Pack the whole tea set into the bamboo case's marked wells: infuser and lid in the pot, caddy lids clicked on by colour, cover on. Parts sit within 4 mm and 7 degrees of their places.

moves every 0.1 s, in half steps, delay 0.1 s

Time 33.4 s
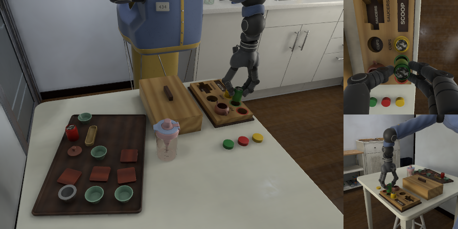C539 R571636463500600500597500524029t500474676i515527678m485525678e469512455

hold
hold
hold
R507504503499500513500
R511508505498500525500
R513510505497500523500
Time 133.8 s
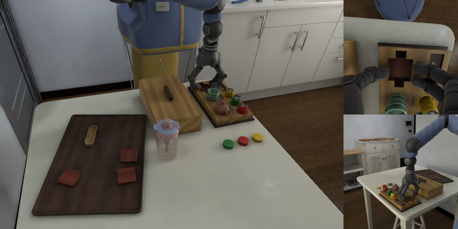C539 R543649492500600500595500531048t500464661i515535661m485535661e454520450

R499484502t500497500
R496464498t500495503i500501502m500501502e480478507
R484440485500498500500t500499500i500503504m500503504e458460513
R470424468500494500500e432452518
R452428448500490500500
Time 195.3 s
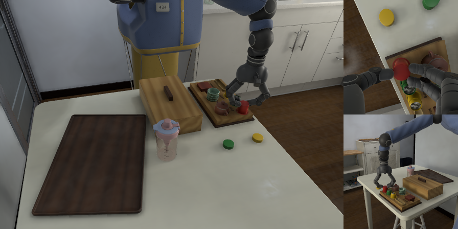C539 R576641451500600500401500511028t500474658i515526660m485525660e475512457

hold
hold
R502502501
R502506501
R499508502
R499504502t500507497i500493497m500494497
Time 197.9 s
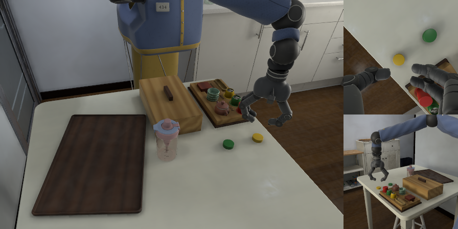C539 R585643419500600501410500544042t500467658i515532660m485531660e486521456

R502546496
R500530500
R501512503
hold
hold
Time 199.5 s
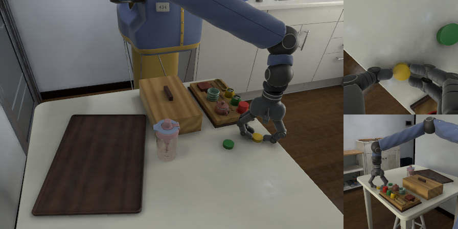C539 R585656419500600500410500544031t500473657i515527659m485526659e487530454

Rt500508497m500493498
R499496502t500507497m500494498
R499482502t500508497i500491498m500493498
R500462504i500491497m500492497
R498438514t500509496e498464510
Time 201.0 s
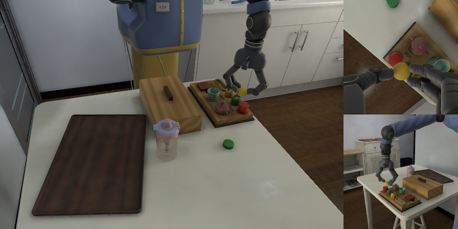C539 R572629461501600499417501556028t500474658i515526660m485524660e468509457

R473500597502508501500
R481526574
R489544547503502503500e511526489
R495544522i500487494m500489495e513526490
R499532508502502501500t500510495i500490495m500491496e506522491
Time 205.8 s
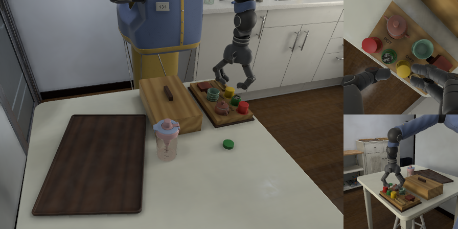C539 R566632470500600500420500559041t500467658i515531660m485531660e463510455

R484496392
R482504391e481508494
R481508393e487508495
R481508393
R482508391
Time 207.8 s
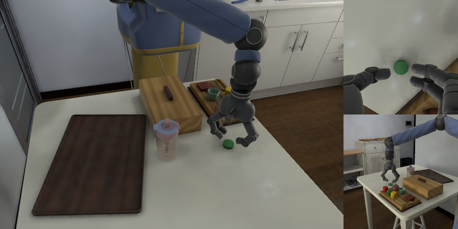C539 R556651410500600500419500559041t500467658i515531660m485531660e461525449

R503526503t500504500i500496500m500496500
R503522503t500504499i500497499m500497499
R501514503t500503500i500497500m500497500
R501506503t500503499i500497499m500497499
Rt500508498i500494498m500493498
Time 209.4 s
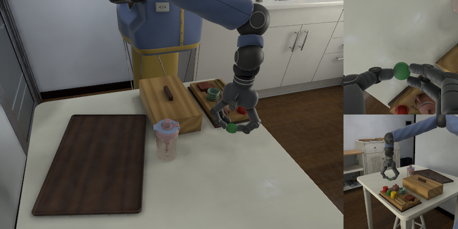C539 R559639419500600499413500548028t500474658i515526660m485524660e461517452

R524468579500464500500t500514494i500486494m500488494e511468515
R523472576500462500500e512474513
R521472576502462501500e514474514
R522472574502464501500e516474515
R522474574500464500500e516474515
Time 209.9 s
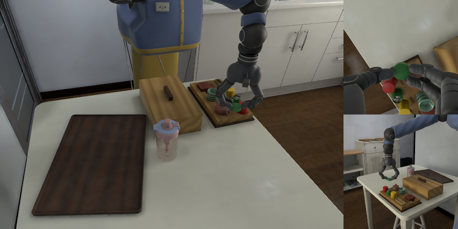C539 R565632439500600500401500516028t500474658i515526660m485524660e463507456

R523476576500462500500
R522478578502462501500
R523490581502464501500
R522504578500468500500
R519526564500476500500
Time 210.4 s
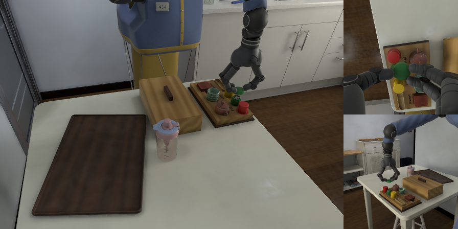C539 R571630461500600499402500480028t500474658i515526660m485524660e469502460

R513542542502486501500
R507542520503494499500
R501530507e507518492
R499514502e503508497
R501502503500500500500e503506499
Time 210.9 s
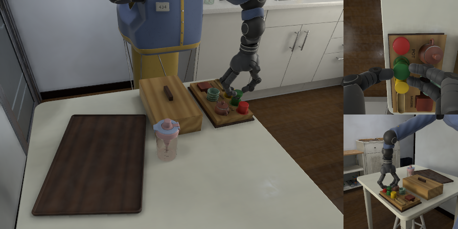C539 R572638464500600500403500476028t500474658i515526660m485524660e473505459

R501498503e501506498
Re501504498
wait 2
R500502504
R500508504
R501510503
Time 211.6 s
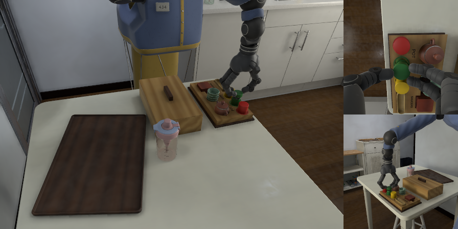C539 R572639465500600500403500476028t500474658i515526660m485524660e473506459

R501510503
R501510503
R501512503
R501514503
R501518503
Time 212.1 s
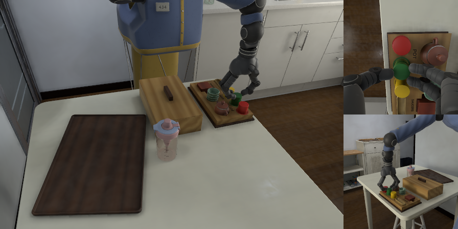C539 R572642465500600500403500476028t500474658i515526660m485524660e474509458

R501516503
R501522503
R501522503
R501518503
R499508502
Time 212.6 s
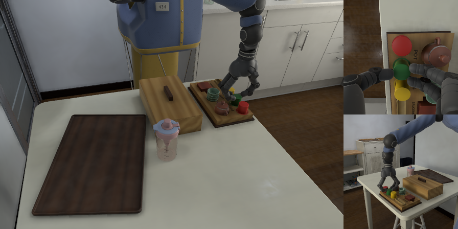C539 R572643465500600500403500476029t500474657i515526660m485525659e474509458

R499498502
R501488503
R501482503
R500482504
hold
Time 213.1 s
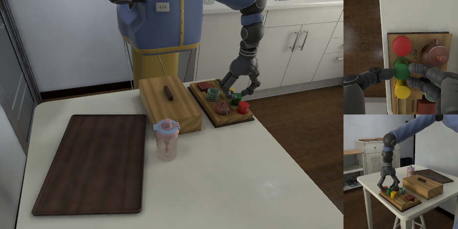C539 R572641465500600500403500476028t500474659i515526660m485524660e473508458

hold
hold
R499502502
R499506502t500515492i500487494m500488495
R499508502
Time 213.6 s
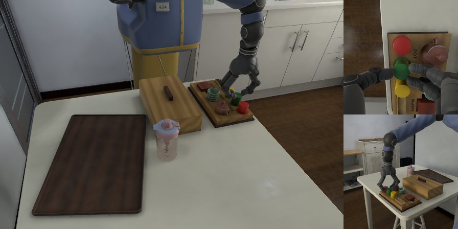C539 R572642465500600500403500476028t500474659i515525660m485524660e473508458

R501506503t500511494i500490496m500491496
R501502503t500504499i500496499m500497499
Rt500499500i500501500m500501500
Rt500497500i500502500m500502500
Rt500496500i500504500m500504500
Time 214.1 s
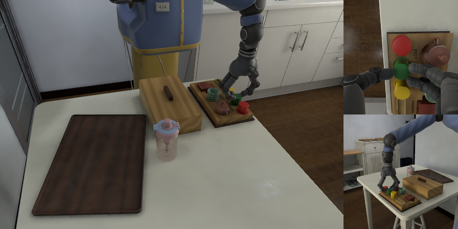C539 R572643465500600500403500476029t500473659i515526661m485524660e473509458

Rt500496500i500504500m500505500
Rt500497500
hold
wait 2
R501496503i500500499
R499484502
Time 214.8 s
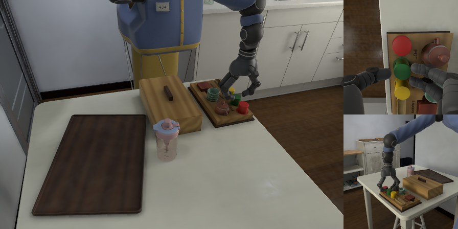C539 R572643465500600500403500476038t500469659i515530661m485529660e474509458

R496466500t500506500i500495500m500496500
R481446499t500506500i500495500m500495500
R464432498i500495500e454458512
R438434494500498500500t500500499i500499499m500499499e431456511
R417448492t500504497i500496498m500496498
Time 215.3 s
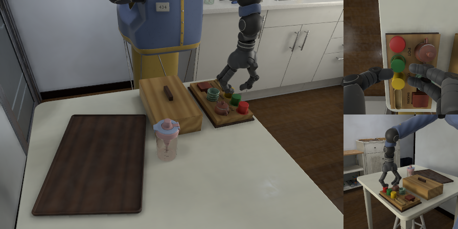C539 R564629464500600500403500476028t500474658i515525660m485525660e463500460

R403464489500498500500t500498500i500499500m500499500
R401472490499496502500t500503499i500495499m500495499
R401476490501496503500t500498502i500501501m500501501e405484507
R401476490501496503500t500500501i500501501e403486510
R399478489e400490513
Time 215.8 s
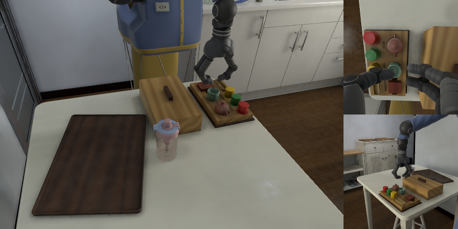C539 R540622461501600500404501473024t500475658i515522659m485522659e435494462

R399478489499498502500e399494515
R399478489499496502500e397496519
R400482492e401500520
R406496492501498503500e409510517
R415514491501498503500e420520511
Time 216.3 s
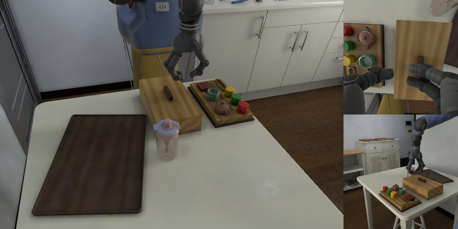C539 R513618458501600500404501471026t500475658i515524660m485524660e408494467

R438534492e446528500
R465546496e474530489
R487542501e493526486
R497528503e498518488
R501512503
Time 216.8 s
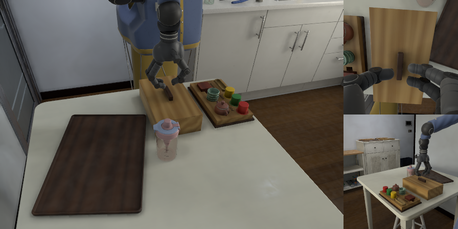C539 R501628456500600500405500470026t500475658i515524660m485524660e401500466

R501502503
hold
hold
R503508503
R502518505
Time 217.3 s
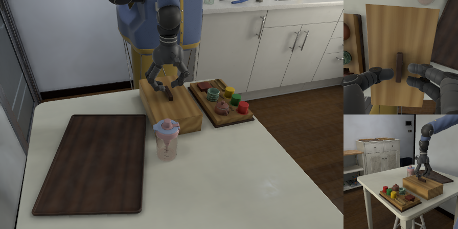C539 R501629456500600500405500470026t500475658i515524660m485524660e401500465

R501530507
R501534507498502499500t500504500i500496500m500496500
R502528505t500505500i500495500
R501516503t500501500i500499500m500500501
R501506503t500503499i500498499m500498499
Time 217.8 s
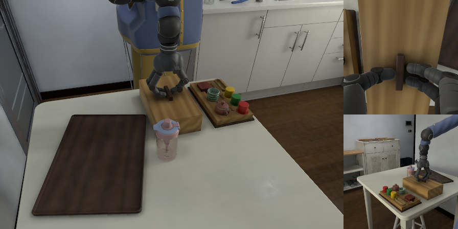C539 R501637457500600500404500471020t500478658i515520660m485521660e403505462

Rt500508496i500494497m500494497
Rt500513494i500490495m500489495
Rt500510495m500492497
Rt500508495i500493497m500493497
R501494503t500509495i500492497m500493497
R501480503t500511494i500490496m500490496
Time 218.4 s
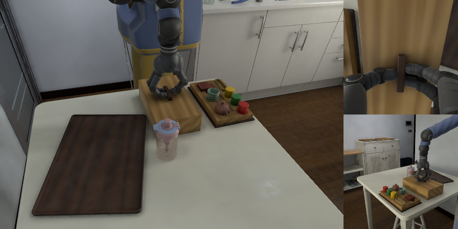C539 R501638457500600499404500471011t500483656i515517658m485517658e403505462

R503462503i500489496e490482513
R511436505t500512494m500489496e494466521
R522416509i500489495e504458523
R547418517e528458516
R571434522502498501500e553462507
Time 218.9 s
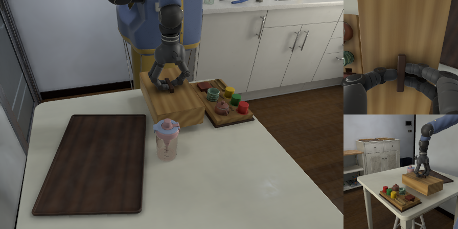C539 R506622459500600499404500471010t500484657i515516659m485516659e405496467

R588448527e574468500
R596452530e580470500
R597454533e582474501
R597454533e581476503
R598456531499498497500e583478503
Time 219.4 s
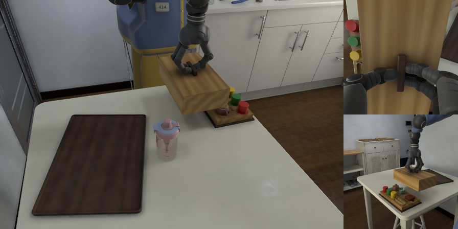C539 R528611465500600500405500470010t500484657i515516659m485516659e427487468

R598462531e582482505
R596476530e585492502
R587494529e582502499
R565518522e564514491
R540538514501498498500e544526483
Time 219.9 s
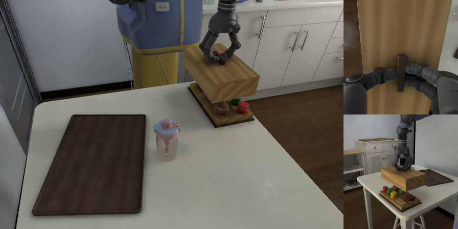C539 R554607473500600500405500469010t500484657i515516659m485516659e450485469

R517538507e523530481
R505526504e508522486
R500512504e501512492
hold
hold
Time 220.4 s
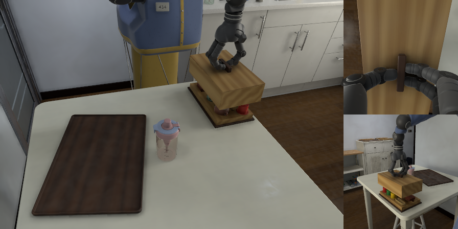C539 R556614473500600500405500468010t500484657i515516659m485516659e453488466

hold
R503508503498502504500
R504522506497504507500
R506538507
R502544505
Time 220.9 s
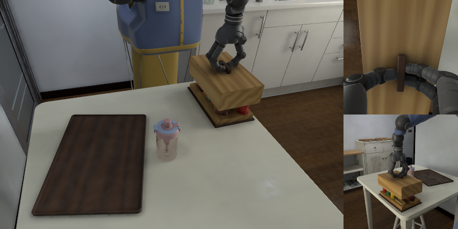C539 R556618474497600499405497470010t500484657i515516659m485516659e458490465

R499544502i500488494m500489494
R499538502
R500528504
R502518505e507512494
R501510503e505508498
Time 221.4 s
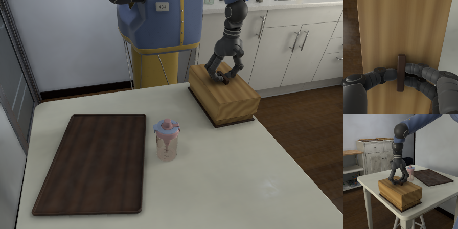C539 R556629474497600499405497470010t500484657i515516659m485516659e461496462

R501510503e504510495
R501514503e505514493
R501518503e506516491
R501516503e506516491
R501510503e503512493
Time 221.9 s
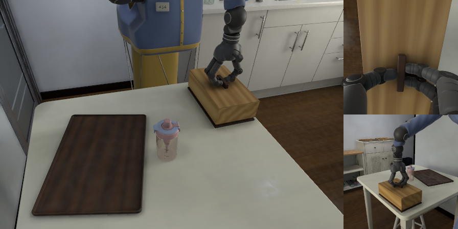C539 R556634474497600499405497470010t500484657i515516659m485516659e462499461

Re502506496
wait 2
R501498503t500509496i500491496m500491496
Rt500503499i500497499m500497499
Rt500499500i500501500m500501500
Rt500498500i500502500m500502500
Rt500497500i500503500m500503500
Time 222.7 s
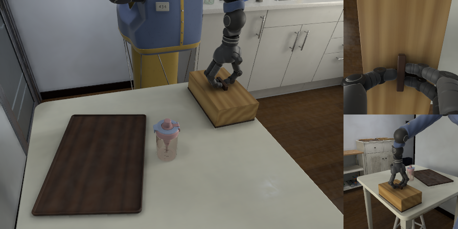C539 R556635474497600499405497470013t500482658i515518660m485518660e462499460

Rt500496500i500504500m500504500
hold
Rt500497500
hold
Rt500498501i500501500m500501500
R501496503
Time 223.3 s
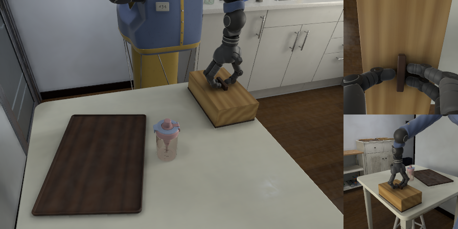C539 R556635474497600499405497470023t500477658i515522660m485522660e462500460

R501482503
R501462503
R499434502
R499414502e476454527
R497412501e475452529
